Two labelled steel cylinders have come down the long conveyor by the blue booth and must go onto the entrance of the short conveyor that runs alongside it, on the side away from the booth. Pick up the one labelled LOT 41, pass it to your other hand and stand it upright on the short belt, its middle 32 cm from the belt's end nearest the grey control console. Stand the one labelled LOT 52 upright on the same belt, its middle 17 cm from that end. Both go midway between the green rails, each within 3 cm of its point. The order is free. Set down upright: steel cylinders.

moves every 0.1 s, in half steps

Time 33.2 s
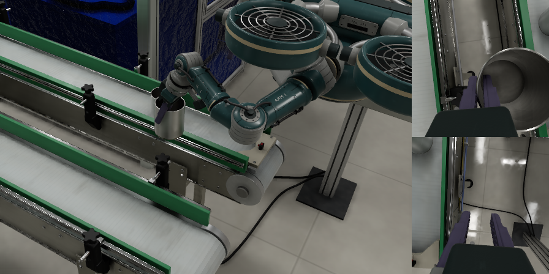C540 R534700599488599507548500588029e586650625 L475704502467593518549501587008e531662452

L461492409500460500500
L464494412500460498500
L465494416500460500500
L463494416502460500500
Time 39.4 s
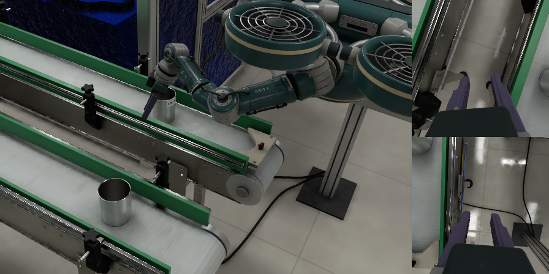C540 R534700599488599507548500588029e586650625 L464715529463593503510501599030e519671484

L515512611502528500500e495496570
L517514613500528500500
L517516613500528500500
L516518607502528500500
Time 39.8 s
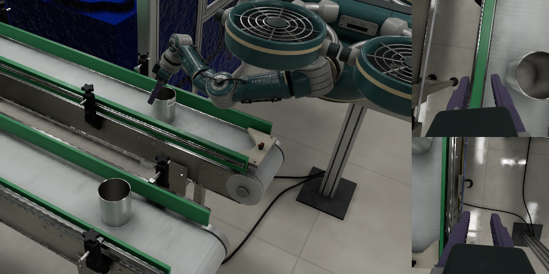C540 R534700599488599507548500588029e586650625 L467717549464593509527501596030e519670500

L513518590502524500500
L509514567502516500500
L505508538500508500500
L502502513500504500500
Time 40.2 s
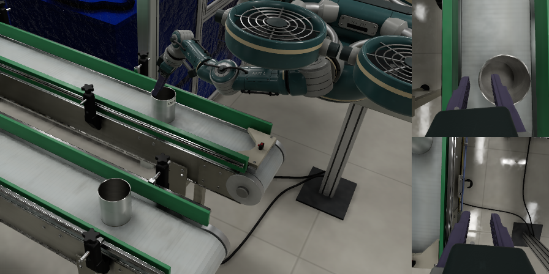C540 R534700599488599507548500588029e586650625 L470721567466593515541500591030e522668512

hold
hold
hold
L498526500
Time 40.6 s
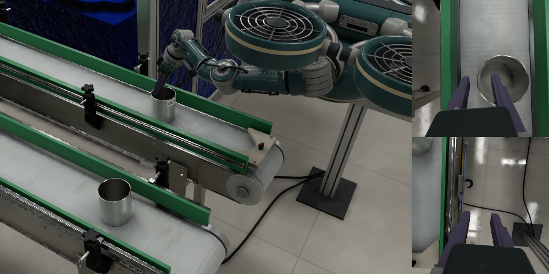C540 R534700599488599507548500588029e586650625 L469721567466593516542500591030e522668512

L498554498
L500572498
L500572500500500500470
L500558500
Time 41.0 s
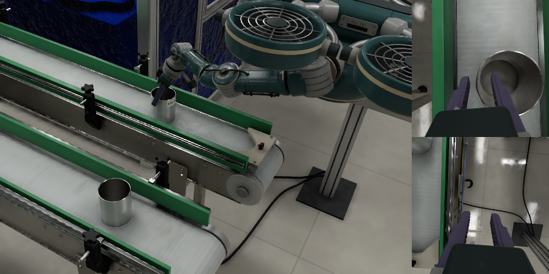C540 R534700599488599507548500588029e586650625 L469733566467593515542500591030e525672515

L500542500
L500522500
hold
hold
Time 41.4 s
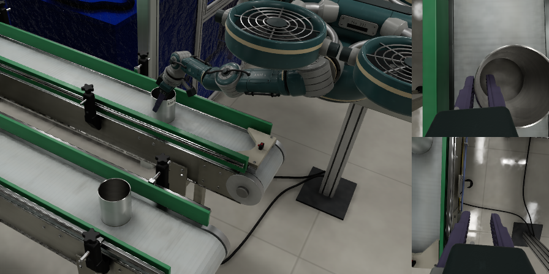C540 R534700599488599507548500588029e586650625 L469739566466593515542500591016e527673517

hold
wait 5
L500498502
hold
hold
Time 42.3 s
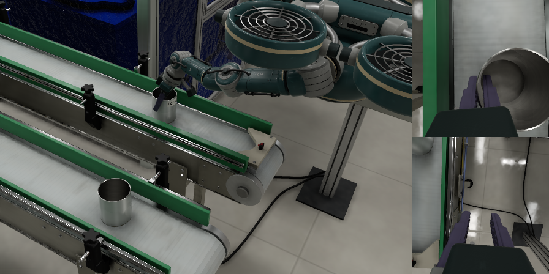C540 R534700599488599507548500588029e586650625 L469739566466593515542500591007e527673517

L500474502
L500446502
L497414504
L496398501
